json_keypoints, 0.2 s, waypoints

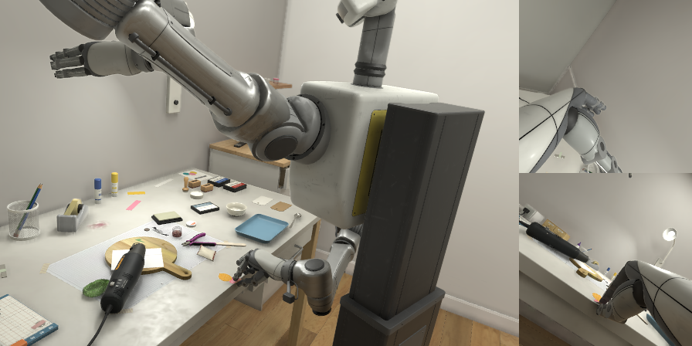R 276 109 11, 60 21 -77, 73 26 64, 0, tips 17 40 135, 18 57 136, 7 47 80, -11 43 72. L 478 445 562, 97 2 -24, 5 -99 10, 104, tips 9 10 133, 25 -112 135, 7 -113 135, -11 -113 131. Camera -461 752 634, 70 -64 -30, -64 -76 11
{"right": {"points": [203.4, 83.5, 103.3, 268.7, 106.0, 4.6, 283.2, 111.1, 17.3], "thumb": [16.8, 40.4, 135.1], "index": [17.7, 57.2, 136.1], "middle": [6.6, 47.2, 80.3], "ring": [-10.7, 43.5, 71.7]}, "left": {"points": [361.7, 442.1, 591.0, 481.1, 383.2, 568.1, 475.1, 506.1, 555.4], "thumb": [8.8, 9.9, 133.1], "index": [24.9, -112.5, 134.8], "middle": [6.5, -112.5, 135.3], "ring": [-11.3, -113.3, 131.3]}}

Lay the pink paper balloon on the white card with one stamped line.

{"right": {"points": [202.8, 84.1, 107.3, 268.0, 106.4, 8.5, 282.5, 111.5, 21.3], "thumb": [17.8, 47.2, 134.5], "index": [18.1, 53.3, 134.9], "middle": [6.6, 47.2, 79.9], "ring": [-10.7, 43.0, 71.5]}, "left": {"points": [361.8, 442.0, 590.8, 481.2, 383.2, 568.0, 475.2, 506.1, 555.4]}}
